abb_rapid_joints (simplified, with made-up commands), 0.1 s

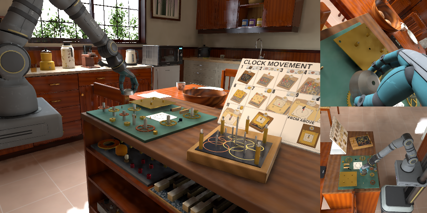R joints -9 19 2 117 -21 7 23, 513 92 109, -1 0 -100, 99 13 -1, 43, tips 14 10 105, 20 66 105, 5 66 106. Torso joints 594. Base. Camera 5 -845 323, 57 78 -26, 81 -59 1
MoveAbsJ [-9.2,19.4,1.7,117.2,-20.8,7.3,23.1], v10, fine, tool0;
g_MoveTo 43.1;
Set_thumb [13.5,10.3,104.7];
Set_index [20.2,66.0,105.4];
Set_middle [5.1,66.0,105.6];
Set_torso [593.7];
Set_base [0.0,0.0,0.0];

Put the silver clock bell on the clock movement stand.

MoveAbsJ [3.4,24.4,8.1,103.3,-16.7,16.5,16.6], v600, fine, tool0;
g_MoveTo 27.9;
Set_thumb [16.2,44.2,94.7];
Set_index [18.4,49.9,102.3];
Set_middle [4.9,48.1,99.5];
